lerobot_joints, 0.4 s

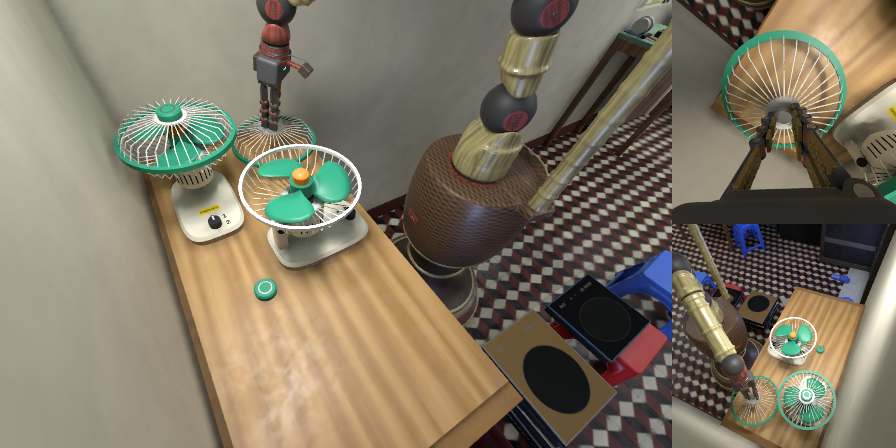R joints 20 9 26 87 -3 49 16, 606 -217 137, 13 -9 -99, 56 83 0, 24. Torso joints 110. Camera 690 545 614, -23 -59 -78, -95 30 5
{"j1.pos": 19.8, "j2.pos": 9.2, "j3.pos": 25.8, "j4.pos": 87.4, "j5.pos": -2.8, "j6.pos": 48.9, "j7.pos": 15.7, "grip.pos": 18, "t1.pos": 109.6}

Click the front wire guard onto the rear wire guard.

{"j1.pos": 17.8, "j2.pos": 1.7, "j3.pos": 21.9, "j4.pos": 89.6, "j5.pos": -1.5, "j6.pos": 58.8, "j7.pos": 11.3, "grip.pos": 13, "t1.pos": 109.7}
